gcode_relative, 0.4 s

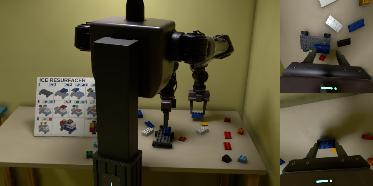R 580 -143 52, 0 0 -100, 29 -96 0, 57. L 330 -47 91, 0 0 -100, 97 26 0, 67. Base. Camera -1173 -545 852, 86 36 -36, 39 -92 0

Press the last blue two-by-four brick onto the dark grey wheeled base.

T1 G91 G1 X-91.0 Y39.6 Z20.0 A0.1 B0.0 C-31.2 S43.9
T2 G91 G1 X57.6 Y70.5 Z-8.9 A0.1 B0.0 C6.3 S61.8
